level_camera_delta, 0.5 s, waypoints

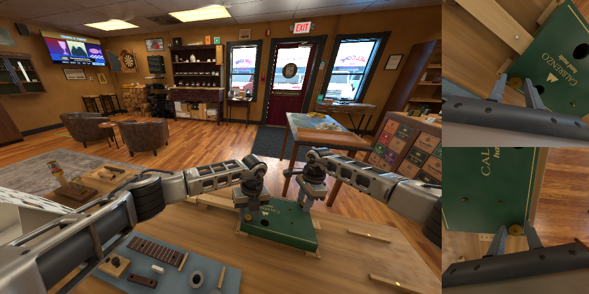R 320 451 414, 0 100 0, 0 0 100, 35. L 96 450 356, 1 100 -1, 99 -1 14, 35. Base. Camera 515, 0 44 90, 100 0 0

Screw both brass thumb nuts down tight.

R500500500500372500500 L500500499499371501500 B500500500
